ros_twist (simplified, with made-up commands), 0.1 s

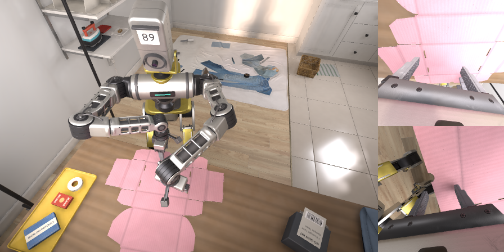R 291 -10 20, 6 -2 -100, 98 -21 6, 64. L 491 44 87, -24 3 -97, -43 -90 8, 102. Base. Camera 834 91 850, -65 3 -76, 5 100 0

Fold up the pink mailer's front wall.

right_twist: {linear: {x: 0.000, y: 0.000, z: 0.000}, angular: {x: 0.00, y: 0.00, z: 0.00}}
right_gripper: {position: 0.064}
left_twist: {linear: {x: -0.018, y: -0.074, z: -0.126}, angular: {x: 0.25, y: 0.07, z: 0.48}}
left_gripper: {position: 0.102}
cmd_vel: {linear: {x: 0.000, y: 0.000}, angular: {z: 0.00}}
